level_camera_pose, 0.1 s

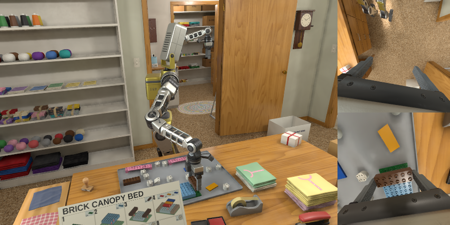R 100 733 933, 0 100 0, 30 0 -96, 95. L 326 228 1939, 0 100 0, -1 0 100, 110. Base. Camera 795, -2 35 94, 100 4 0
R525683483500600500530500404095 L582557735500600500499500600110 B500500500

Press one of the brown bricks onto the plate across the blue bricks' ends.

R525683483500600500530500404086
